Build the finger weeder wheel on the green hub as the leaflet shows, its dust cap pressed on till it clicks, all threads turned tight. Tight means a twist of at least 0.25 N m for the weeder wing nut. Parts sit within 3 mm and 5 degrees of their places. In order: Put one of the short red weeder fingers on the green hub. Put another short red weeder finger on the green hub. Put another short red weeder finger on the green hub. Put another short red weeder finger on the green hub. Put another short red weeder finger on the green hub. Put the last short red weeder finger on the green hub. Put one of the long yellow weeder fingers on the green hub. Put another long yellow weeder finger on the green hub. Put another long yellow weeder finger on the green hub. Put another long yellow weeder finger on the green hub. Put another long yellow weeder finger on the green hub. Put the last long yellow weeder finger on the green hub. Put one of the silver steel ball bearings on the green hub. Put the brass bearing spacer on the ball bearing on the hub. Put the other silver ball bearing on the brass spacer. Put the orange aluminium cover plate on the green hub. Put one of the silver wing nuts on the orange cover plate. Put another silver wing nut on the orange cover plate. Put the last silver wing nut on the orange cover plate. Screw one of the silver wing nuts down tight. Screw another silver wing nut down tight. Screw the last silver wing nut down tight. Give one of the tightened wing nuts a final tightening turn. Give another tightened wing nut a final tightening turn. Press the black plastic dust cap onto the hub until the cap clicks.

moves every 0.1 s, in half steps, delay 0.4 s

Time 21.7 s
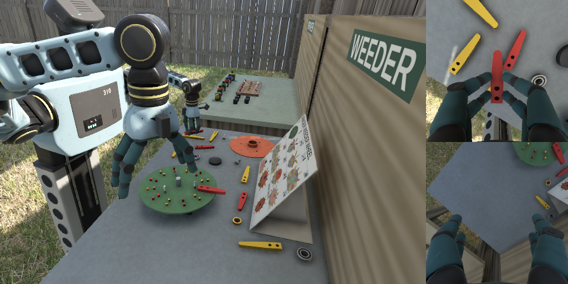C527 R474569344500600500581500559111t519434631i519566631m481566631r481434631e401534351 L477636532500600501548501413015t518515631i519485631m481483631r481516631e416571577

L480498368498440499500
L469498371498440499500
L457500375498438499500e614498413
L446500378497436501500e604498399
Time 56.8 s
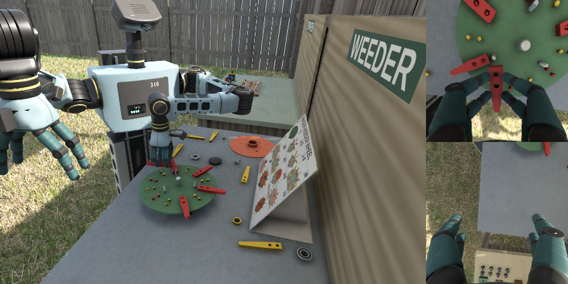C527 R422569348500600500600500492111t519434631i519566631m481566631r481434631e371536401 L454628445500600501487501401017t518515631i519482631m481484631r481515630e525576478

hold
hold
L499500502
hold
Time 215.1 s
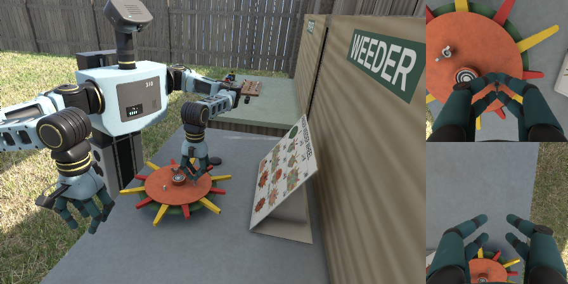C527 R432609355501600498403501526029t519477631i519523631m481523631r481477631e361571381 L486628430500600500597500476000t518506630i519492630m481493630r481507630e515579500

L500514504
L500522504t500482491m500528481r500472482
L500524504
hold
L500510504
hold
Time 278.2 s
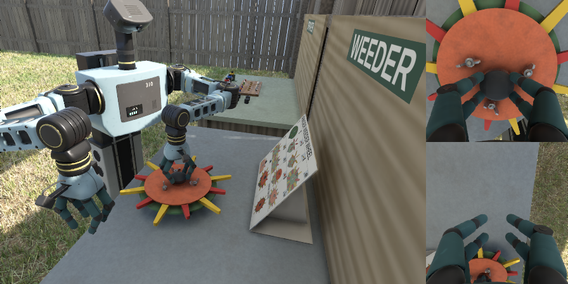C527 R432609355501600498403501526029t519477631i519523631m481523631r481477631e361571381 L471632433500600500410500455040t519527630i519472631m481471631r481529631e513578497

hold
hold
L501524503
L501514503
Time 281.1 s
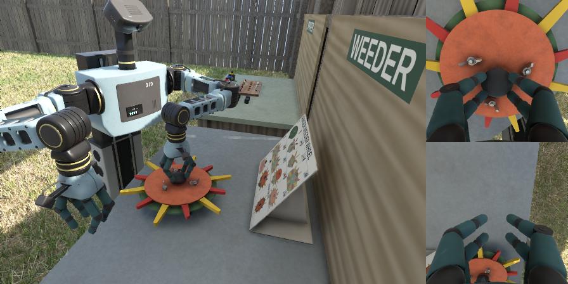C527 R432609355501600498403501526029t519477631i519523631m481523631r481477631e361571381 L471630433500600500410500455037t519527631i519474631m481474631r481527631e513577497

Lt500501500i500499500
L499486502t500513500i500487500m500487500r500513500
L500464504t500514500i500486500m500486500r500514500
L498436515m500488500
L496412530
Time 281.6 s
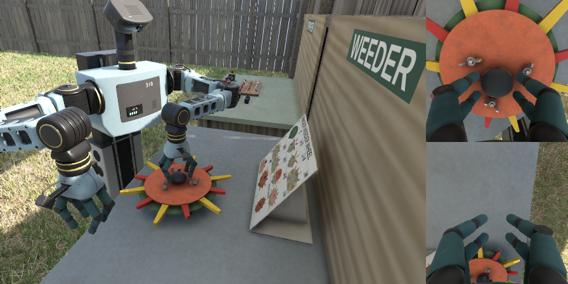C527 R432609355501600498403501526029t519477631i519523631m481523631r481477631e361571381 L471631433500600500410500455058t519537631i519463631m481463631r481537631e513577497

L493406554
L492412575
L490428581e522446541
L492444570e518450539
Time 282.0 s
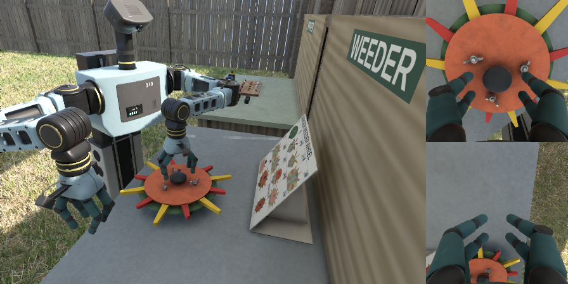C527 R432609355501600498403501526029t519477631i519523631m481523631r481477631e361571381 L471625434500600500410500455082t519550632i519452632m481452631r481548631e514575497

L495464551e511464528
hold
hold
hold
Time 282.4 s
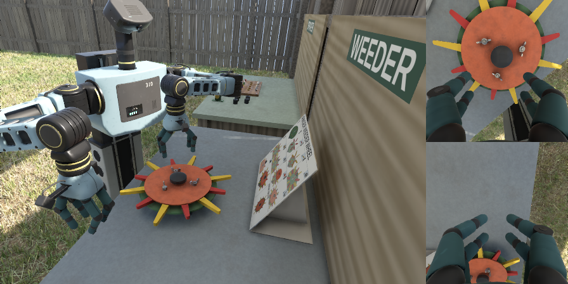C527 R432609355501600498403501526029t519477631i519523631m481523631r481477631e361571381 L469608446501600499410500455085t519551631i519450631m481450631r481550631e518565505

hold
hold
hold
hold
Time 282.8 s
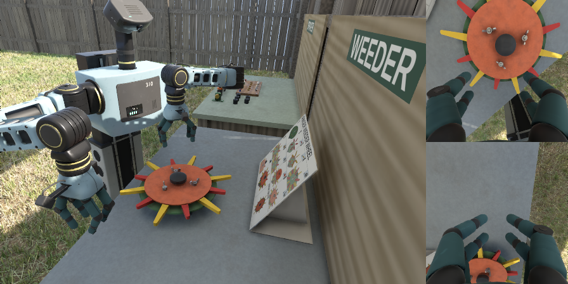C527 R432609355501600498403501526029t519477631i519523631m481523631r481477631e361571381 L469605450500600499410500455085t519551631i519450631m481450631r481551631e519563507

L499498506
hold
hold
hold
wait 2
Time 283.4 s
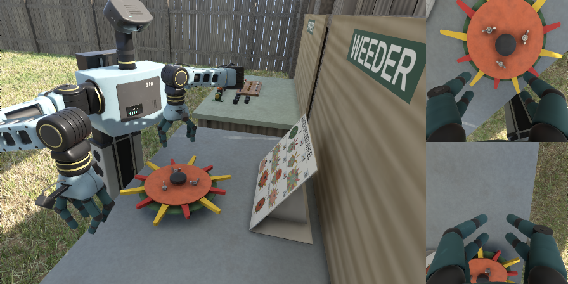C527 R432609355501600498403501526029t519477631i519523631m481523631r481477631e361571381 L469605451500600500410500455085t519551631i519450631m481450631r481551631e519563507

hold
hold
hold
hold
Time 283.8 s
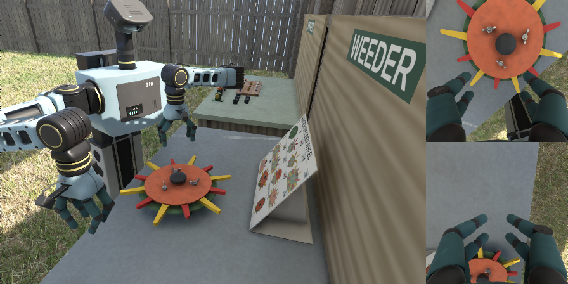C527 R432609355501600498403501526029t519477631i519523631m481523631r481477631e361571381 L469605451500600500410500455085t519551631i519450631m481450631r481551631e519563507

hold
hold
hold
hold
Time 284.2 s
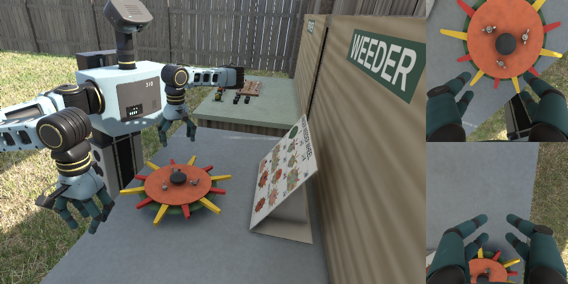C527 R432609355501600498403501526029t519477631i519523631m481523631r481477631e361571381 L469605451500600500410500455085t519551631i519450631m481450631r481551631e519563507

done
